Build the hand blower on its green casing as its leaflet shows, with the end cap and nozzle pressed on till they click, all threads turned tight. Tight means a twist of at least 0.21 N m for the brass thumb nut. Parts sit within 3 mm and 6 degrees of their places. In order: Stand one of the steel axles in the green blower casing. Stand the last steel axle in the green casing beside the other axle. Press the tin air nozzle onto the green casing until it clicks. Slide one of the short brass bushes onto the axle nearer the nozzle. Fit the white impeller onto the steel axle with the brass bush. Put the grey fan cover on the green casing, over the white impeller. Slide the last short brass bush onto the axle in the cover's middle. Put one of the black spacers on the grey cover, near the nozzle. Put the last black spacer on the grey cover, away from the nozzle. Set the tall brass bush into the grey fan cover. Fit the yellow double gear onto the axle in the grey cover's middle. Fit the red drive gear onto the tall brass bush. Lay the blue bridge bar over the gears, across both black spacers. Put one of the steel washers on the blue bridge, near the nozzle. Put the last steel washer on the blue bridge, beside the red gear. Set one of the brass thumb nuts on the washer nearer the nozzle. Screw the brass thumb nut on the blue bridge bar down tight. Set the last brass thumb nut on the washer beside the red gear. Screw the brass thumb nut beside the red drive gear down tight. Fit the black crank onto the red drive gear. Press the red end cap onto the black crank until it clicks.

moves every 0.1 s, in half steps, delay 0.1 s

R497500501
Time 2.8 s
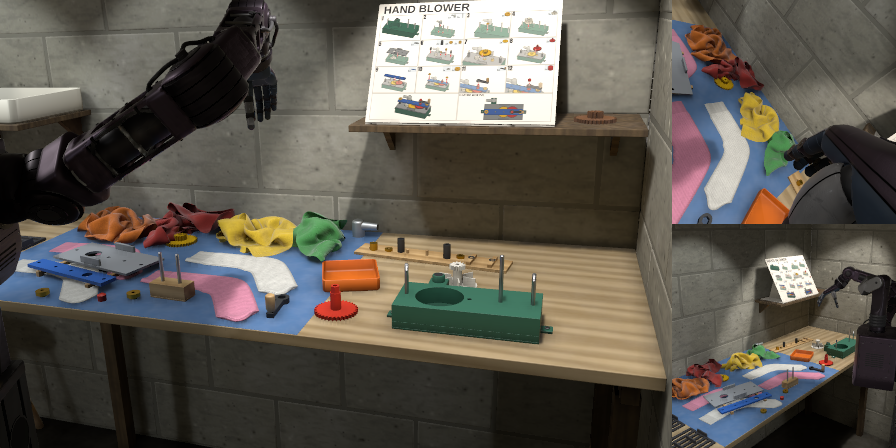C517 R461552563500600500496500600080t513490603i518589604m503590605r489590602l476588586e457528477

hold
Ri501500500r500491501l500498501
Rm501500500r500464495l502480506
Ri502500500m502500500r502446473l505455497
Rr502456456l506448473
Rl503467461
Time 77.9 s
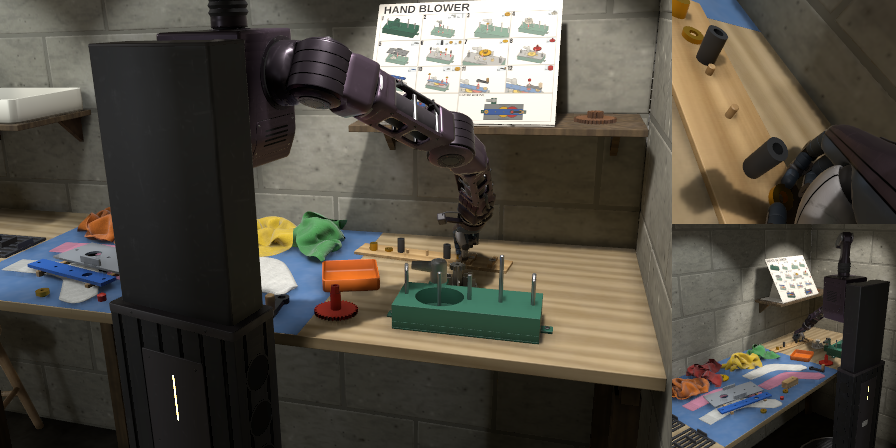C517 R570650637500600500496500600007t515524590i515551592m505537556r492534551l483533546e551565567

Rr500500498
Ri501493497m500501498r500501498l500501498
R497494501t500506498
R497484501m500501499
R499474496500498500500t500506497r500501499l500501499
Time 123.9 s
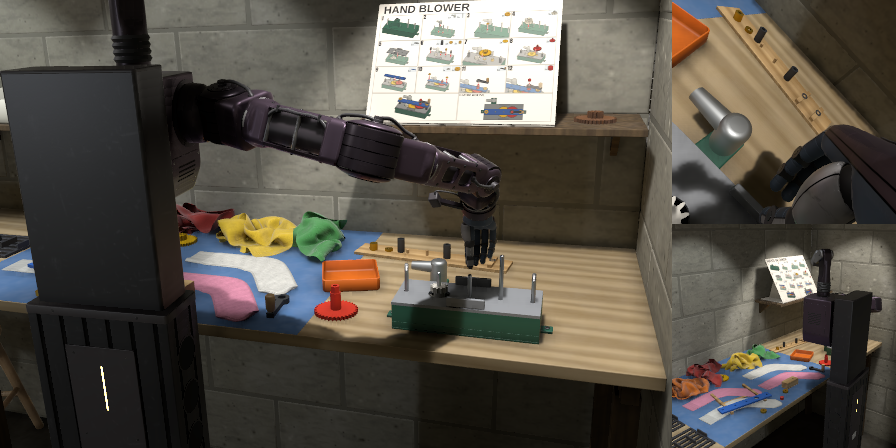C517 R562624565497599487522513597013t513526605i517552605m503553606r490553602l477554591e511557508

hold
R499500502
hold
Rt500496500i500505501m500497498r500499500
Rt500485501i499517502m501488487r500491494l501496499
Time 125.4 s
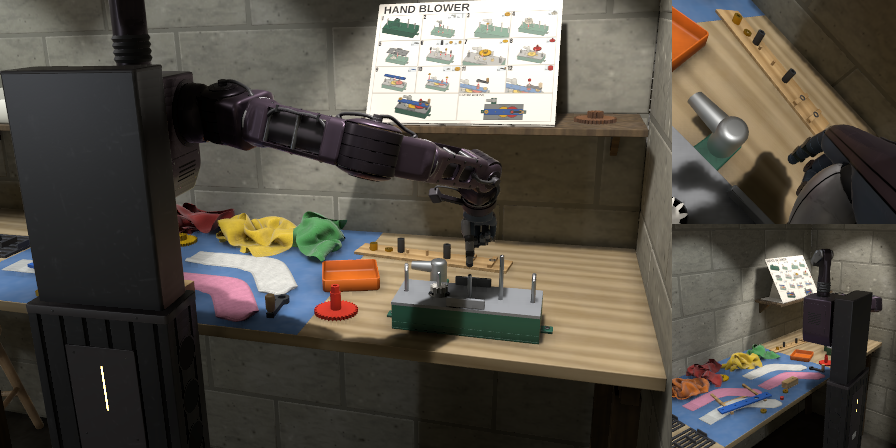C517 R562623565497599487522514597060t513490603i513588604m505537562r492533556l482533550e511557508

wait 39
R489496526t500505501i500495501
R480494550503496499500t501511499i500486495
R469494574504490499500t500515493i500483489
R464498589504488499500t500515487i501487487
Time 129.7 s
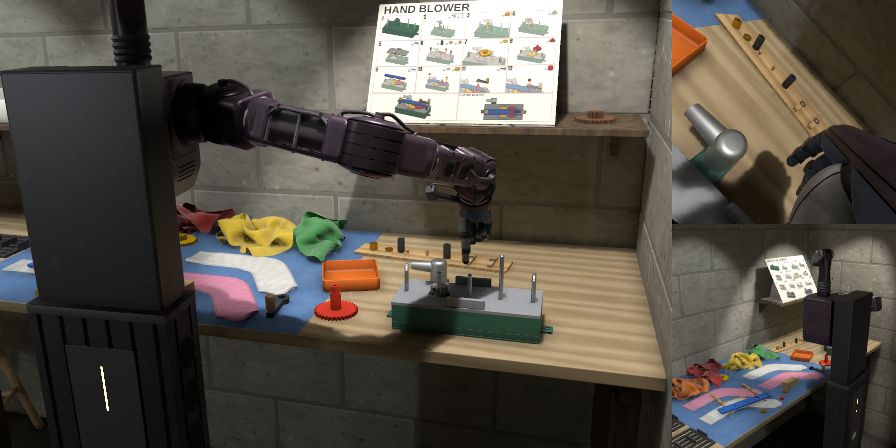C517 R560622570497599488521513597052t513494604i512582604m505537562r492534556l482533550e513556509

R462502595504486499500t500510489i501491492
R459506596504484499500t500511493i501490497
R457512595504484499500t500510497i500496499
R457516595504484499500t500507499i500495500
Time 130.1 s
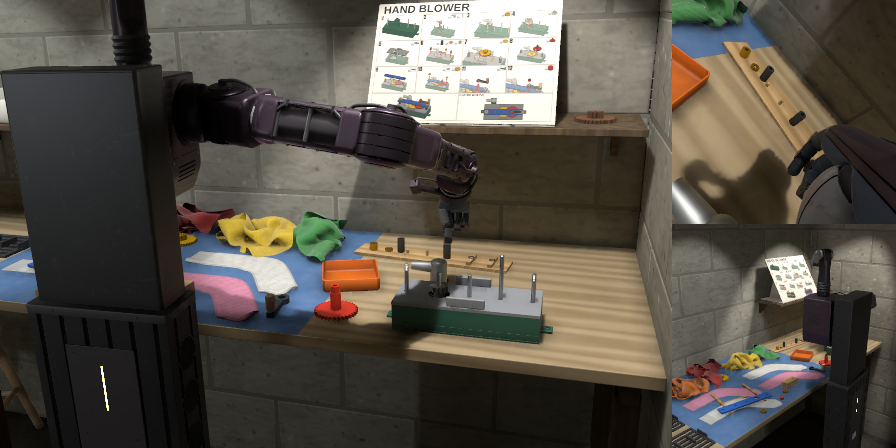C517 R553623590499600490511510599027t513511592i513565592m505537562r492534556l482533550e519554519

R460516594504486499500t500504499i500496499m500500499r500500499l500500499
R460518594504488499500t501500500i500498500m500499500r500500499
R460518594504490499500m500500501r500500501
R460516594504492499500t500501499i500496499m501500500r500501500
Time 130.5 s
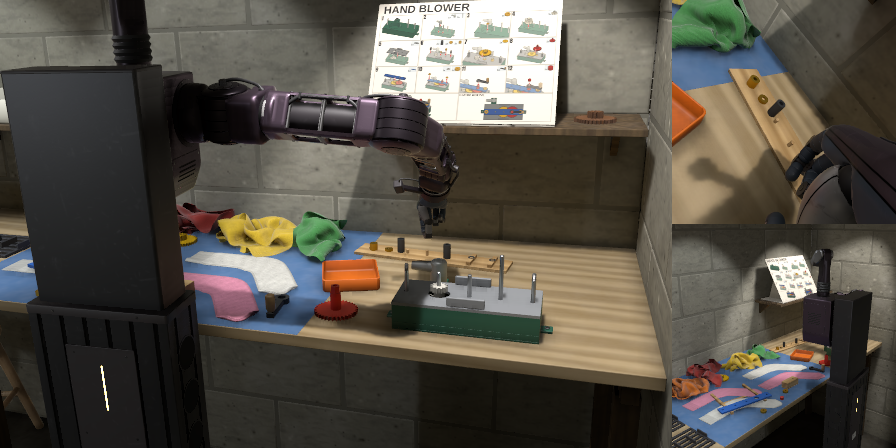C517 R544627610500600493500507600017t513518590i514560591m505537562r492534555l482533550e525552535

R460516594504494499500t500509497i502489496m500500498r500500498l500501498
R462516593504496499500t500501500i500501500m500500499r500500499l500500501
R464518593504498499500m500500501r500500501e498510589
R465520592504500499500m500500501l500500501
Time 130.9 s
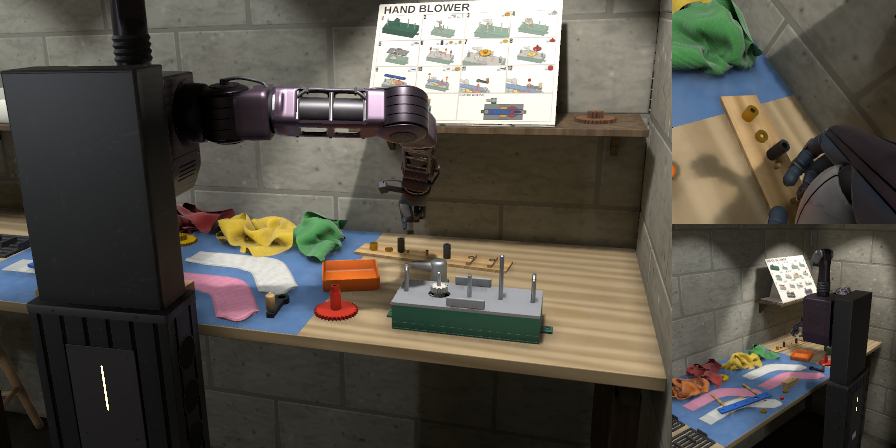C517 R536631631500600496495504600010t514522589i515554589m505536561r492534554l482533549e528550555

R469530587504500499500r500500501
R472538577504502499500
R480542556504502499500l501500500
R487536531
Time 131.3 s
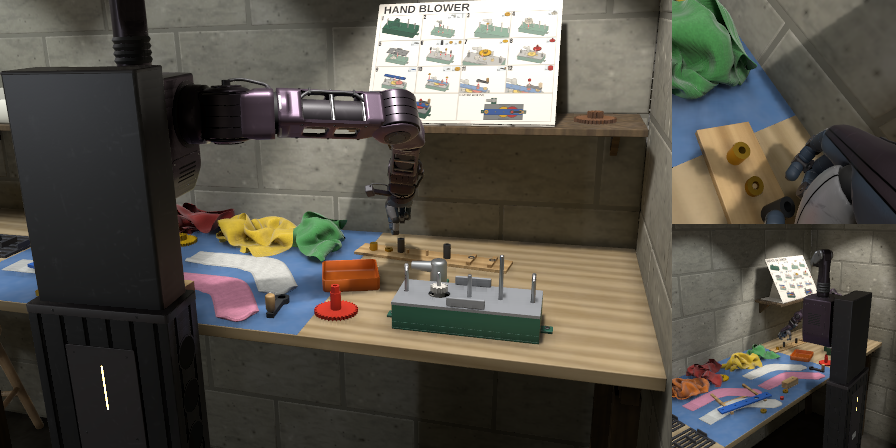C517 R530638650499600498495502600017t514519590i514561591m505536562r492534556l482533550e525555574

R493520512503502499500
R497506501
hold
hold
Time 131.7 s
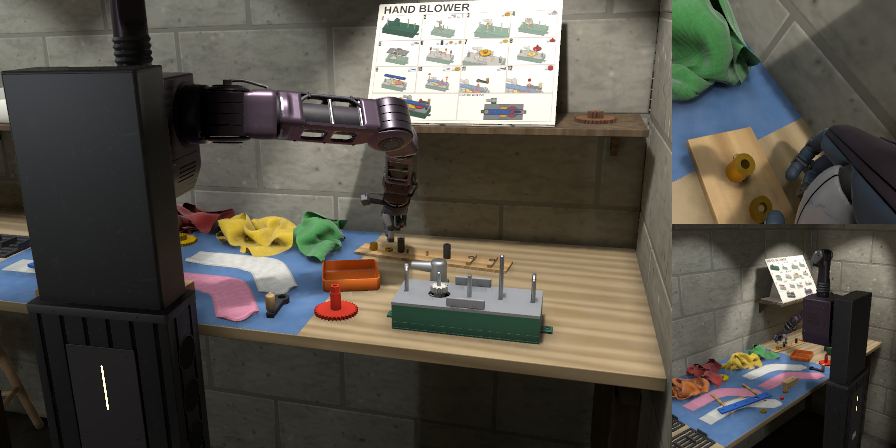C517 R528643655500600500496500600017t514519590i514561591m505536562r492534556l482533550e523559580

hold
hold
hold
R499496497
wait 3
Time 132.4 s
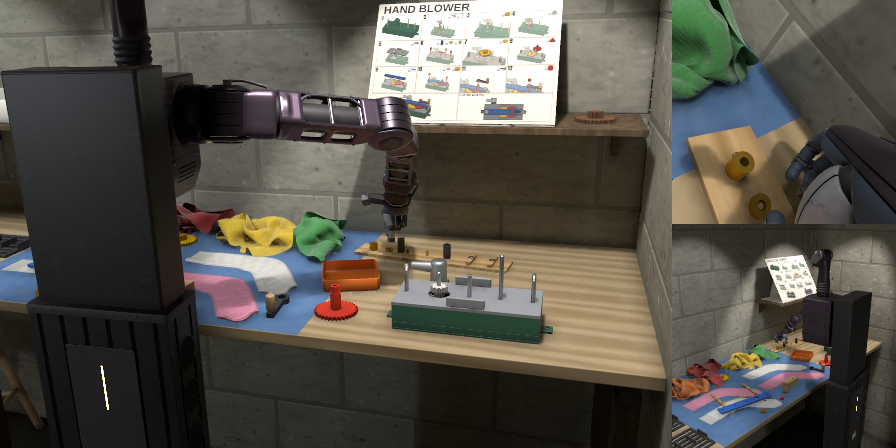C517 R529643655500600500496500600017t514519590i514561591m505536562r492534556l482533550e523559579

R494518498
R492538497
R494536498
R497524497
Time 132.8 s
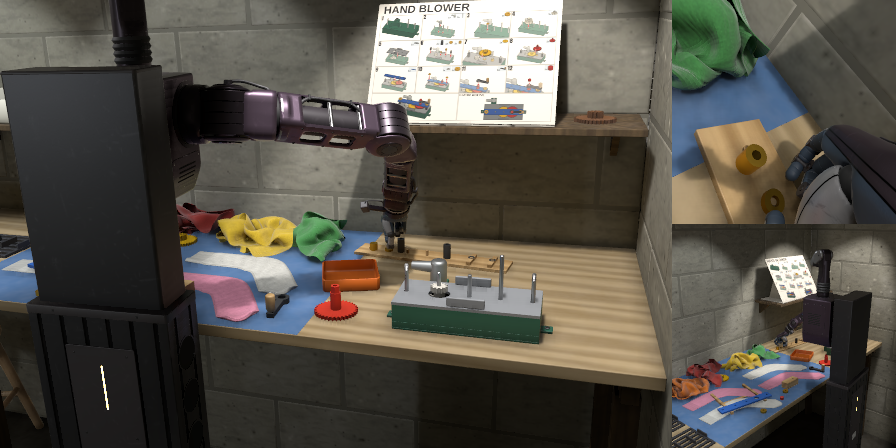C517 R528648654500600500496500600017t514519590i514561591m505536562r492534556l482533550e522562580

R497512497
hold
Ri500500501
Rt500505500i500496501
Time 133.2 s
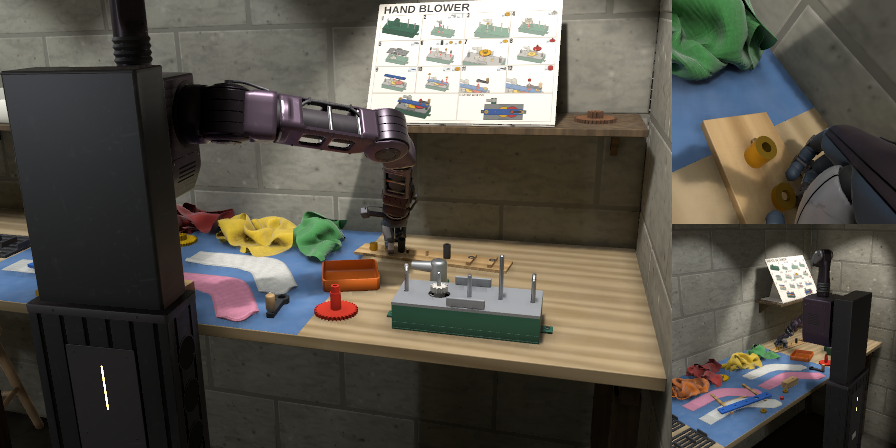C517 R528650654500600500496500600017t514519590i514561591m505536562r492534556l482533550e521564581

hold
Ri500495500
Ri501495500
Ri501495500
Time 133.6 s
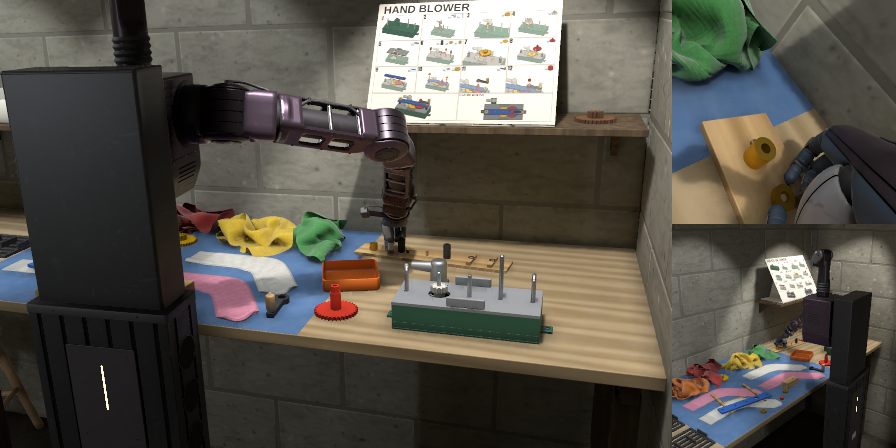C517 R528650654500600500496500600011t514523590i514557592m505536562r492534556l482533550e521564581

Rt501501500i501495500
Rt500496500i500495500
Rt500498500i500499500
Rt500502499i500498499r500500499
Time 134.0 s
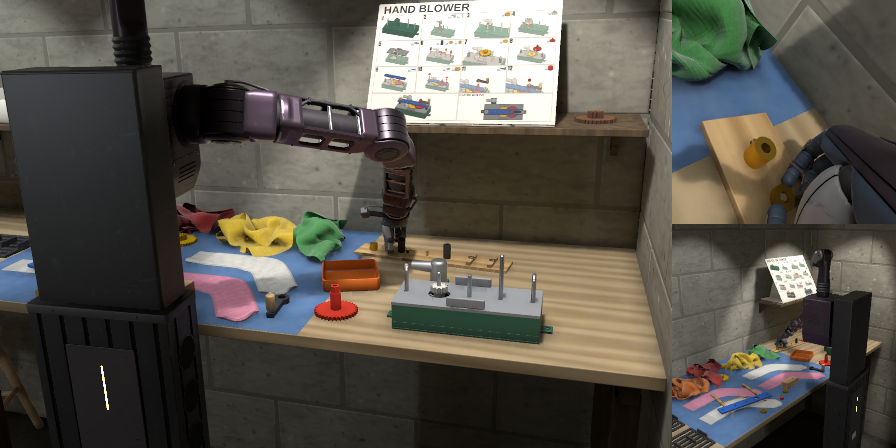C517 R528650654500600500496500600008t514523590i515553592m505536562r492534556l482533550e521564581

Rt501507498i501495497m500500498r500500497l500500498
Rt500508498i501493497m500500497
hold
Rt500506498i501493497m500500497r500500498l501500498
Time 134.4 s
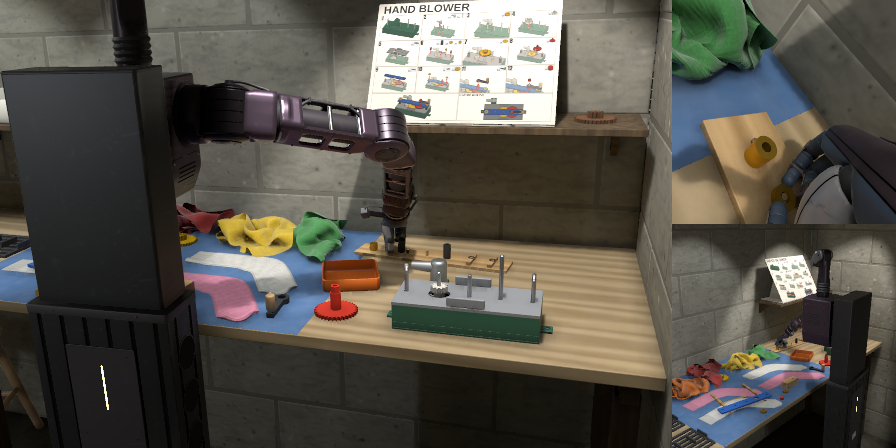C517 R528650654500600500496500600007t515525590i515552591m505536560r492534553l482533548e521564581

Rt501507498m500500497r500500498
Rr500500498l501500498
Rm500500497r500500498l500500498
hold
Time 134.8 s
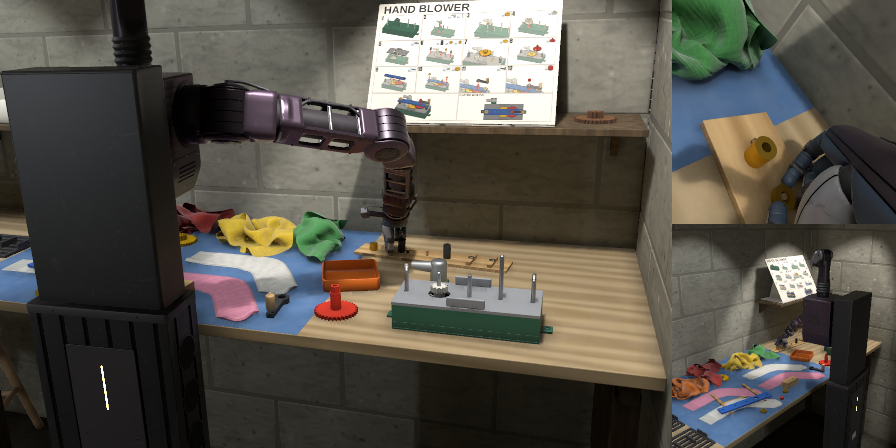C517 R528650654500600500496500600006t515525590i515552591m505536557r492534551l483533546e521564581

Ri501492497m500500497r500500498l500500498
hold
hold
R498490499m500501499r500501499l500501499
